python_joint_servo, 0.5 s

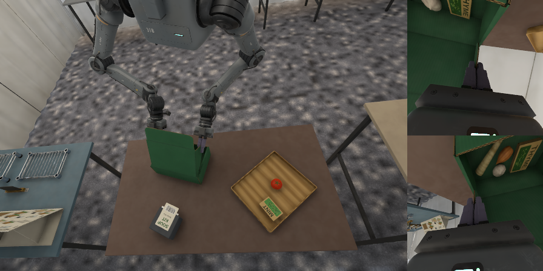R joints 26 36 -101 105 36 -64 63, 325 -89 190, 56 6 -83, -8 100 2, 7. L joints -36 8 -33 95 42 3 11, 292 167 185, 88 15 -46, -18 98 -2, 7. Torso joints 750. Base. Camera 656 518 1107, -41 -34 -84, -44 89 -14
right.servo_j([0.455, 0.620, -1.771, 1.841, 0.629, -1.112, 1.092])
right.gripper.move(0.007)
left.servo_j([-0.622, 0.133, -0.569, 1.656, 0.733, 0.055, 0.199])
left.gripper.move(0.007)
torso.move(0.750)
base.move(0.000, 0.000, 0.000)

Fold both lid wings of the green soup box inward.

right.servo_j([0.436, 0.544, -1.925, 1.685, 0.874, -0.986, 1.039])
right.gripper.move(0.024)
left.servo_j([-0.540, 0.034, -0.542, 1.279, 0.783, 0.475, 0.357])
left.gripper.move(0.005)
